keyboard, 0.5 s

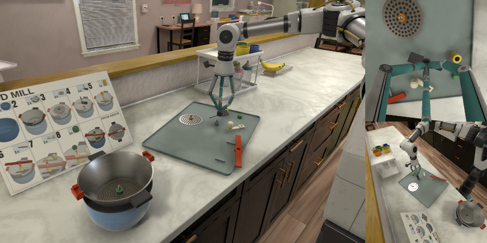R 167 428 911, 0 100 0, 92 0 40, 7, tips 0 -9 199, 9 5 199, -9 5 199. Base. Camera 504, 1 48 88, 100 -2 0

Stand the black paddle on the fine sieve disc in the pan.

> a48 r58 s54 i7 q1 j12 x7
